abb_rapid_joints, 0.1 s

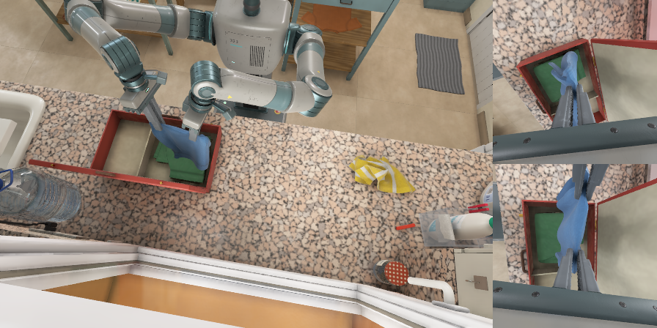R joints 136 40 -105 93 -60 90 -31, 599 -214 1211, 22 14 -97, 97 -14 20, 10. L joints 114 6 -72 72 103 -99 -26, 616 -94 1210, 17 -25 -95, 97 -14 20, 8. Torso joints 602. Base. Camera 938 129 1987, -31 -5 -95, -18 98 1
T_ROB_R: MoveAbsJ [136.1,39.6,-105.0,92.6,-59.9,89.5,-30.5], vmax, fine, tool0;
T_ROB_R: g_MoveTo 10.1;
T_ROB_L: MoveAbsJ [114.2,5.6,-71.5,72.0,102.8,-99.3,-26.5], vmax, fine, tool0;
T_ROB_L: g_MoveTo 8.0;
Set_torso [602.4];
Set_base [0.0,0.0,0.0];

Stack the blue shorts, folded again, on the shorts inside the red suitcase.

T_ROB_R: MoveAbsJ [133.6,40.5,-104.1,88.4,-62.7,89.5,-40.6], vmax, fine, tool0;
T_ROB_R: g_MoveTo 5.2;
T_ROB_L: MoveAbsJ [114.9,2.4,-73.4,68.2,99.0,-97.4,-22.9], vmax, fine, tool0;
T_ROB_L: g_MoveTo 5.6;
